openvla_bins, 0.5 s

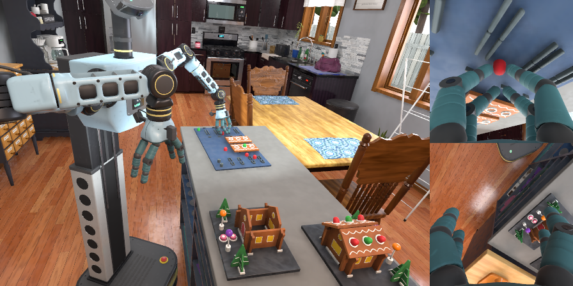R -145 59 692, -8 90 43, 60 -30 74, 112, tips 19 -66 131, 19 66 131, -19 66 131, -19 -66 131. L 61 -71 1592, 19 95 23, 62 -30 73, 16, tips 19 13 131, 19 -19 131, -19 -9 131, -19 10 131. Base. Camera 653, 8 -90 -43

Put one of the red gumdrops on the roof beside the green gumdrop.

128 128 128 128 128 128 255 128 128 128 128 128 128 128 128 128 128 128 128 128 128 128 128 128 128 0 128 120 124 128 140 123 128 138 122 128 118 122 128 128 128
